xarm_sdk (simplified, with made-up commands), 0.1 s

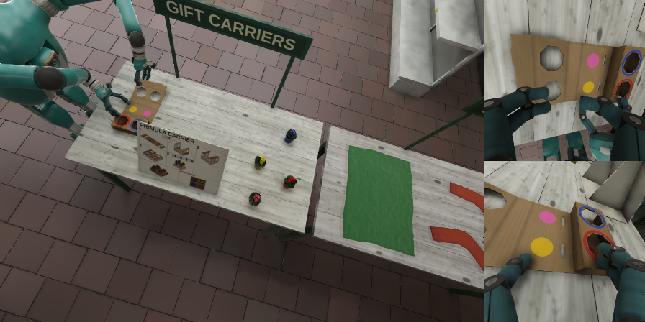R 471 -10 40, 80 -17 -57, 7 -92 37, 102, tips 0 -60 145, 12 59 147, -12 58 147. L 538 147 114, 2 -30 -95, 5 -95 30, 39, tips 0 29 129, 12 -28 131, -12 -26 131. Base. Camera 1196 -585 1240, 0 39 -92, 95 30 12
right.set_servo_cartesian([471.2, -10.0, 40.1, 146.9, -46.8, 29.9])
right.set_gripper_position(685)
right.move_thumb(0.0, -60.2, 145.4)
right.move_index(11.5, 58.9, 146.5)
right.move_middle(-11.5, 58.4, 146.6)
left.set_servo_cartesian([538.4, 147.1, 114.2, 162.5, -0.4, 3.3])
left.set_gripper_position(262)
left.move_thumb(0.0, 29.2, 129.3)
left.move_index(11.5, -27.9, 130.9)
left.move_middle(-11.5, -25.7, 130.7)
base.move(0.0, 0.0, 0.0)

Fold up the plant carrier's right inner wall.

right.set_servo_cartesian([470.5, -10.2, 28.5, 147.6, -45.5, 29.8])
right.set_gripper_position(732)
right.move_thumb(0.0, -72.4, 142.7)
right.move_index(11.5, 59.0, 146.2)
right.move_middle(-11.5, 48.4, 148.4)
left.set_servo_cartesian([538.7, 171.2, 101.0, 166.8, -0.1, 3.3])
left.set_gripper_position(269)
left.move_index(11.5, -28.3, 131.0)
left.move_middle(-11.5, -27.8, 130.4)
base.move(0.2, 0.0, 0.0)
